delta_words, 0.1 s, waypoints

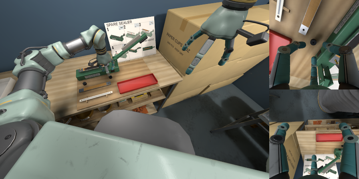R 239 215 284, 0 100 0, -98 0 21, 142, tips 0 -82 147, 71 41 147, -71 41 147. L -192 460 474, 0 100 0, -98 0 21, 54, tips 0 35 147, 30 -17 146, -30 -18 146. Base. Camera 544, 0 83 56, 100 0 0

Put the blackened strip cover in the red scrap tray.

R right 0 tipaway 0 L left 32 up 38 away 12 cw 17 open 1t500500500i500500500m500500500 B500500500
